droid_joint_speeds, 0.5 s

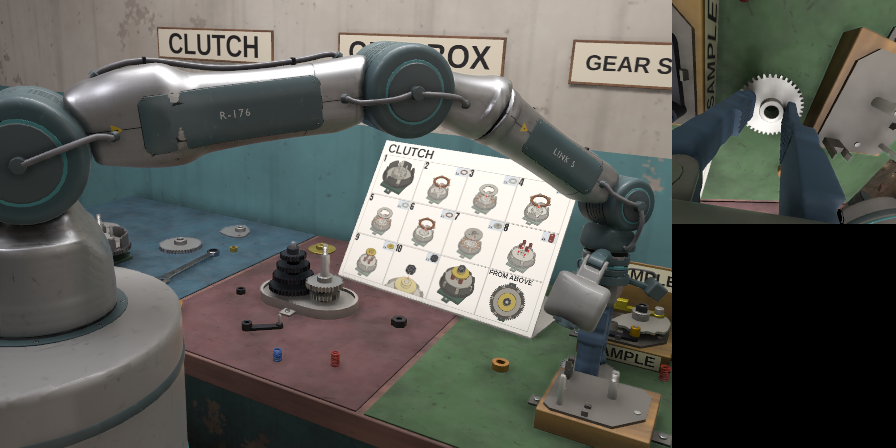R joints 27 76 45 -5 64 -128, 669 -349 22, -12 -3 -99, -97 -23 12, 36. Torso joints 261. Base. Camera -215 -680 497, 69 66 -29, 70 -71 2

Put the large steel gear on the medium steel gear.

[0.00, -0.01, 0.03, 0.00, -0.03, 0.00, 1.00, 0.000, 0.000, 0.000, 0.000]
